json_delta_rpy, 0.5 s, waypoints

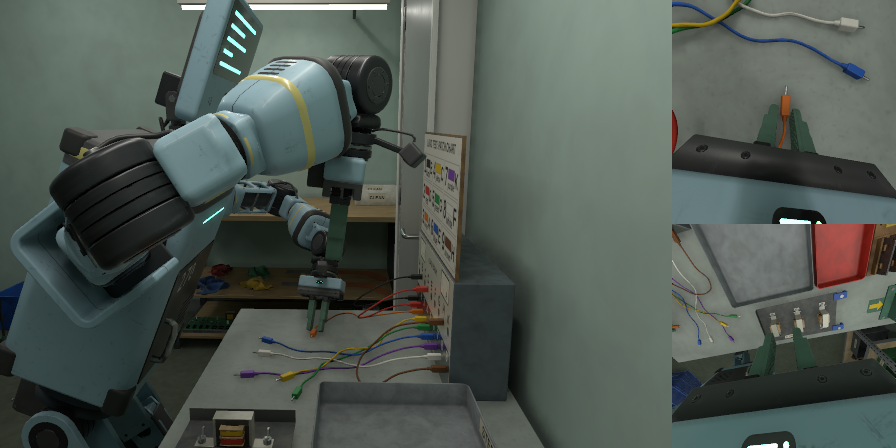R 396 -344 350, -12 1 -99, -1 -100 0, 25. L 347 187 18, -14 -48 -86, -96 29 0, 18. Base. Camera 399 -988 508, 0 98 -19, 100 0 0

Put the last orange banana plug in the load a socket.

{"right": {"position": {"x": 0.0, "y": 0.1, "z": 0.0}}, "left": {"position": {"x": -0.1, "y": 0.0, "z": -1.1}, "rotation": {"roll": -0.1, "pitch": 0.3, "yaw": 0.0}, "grip": 0.00}, "base": {"forward": 0.3, "left": 0.0, "turn_left": 0.0}}
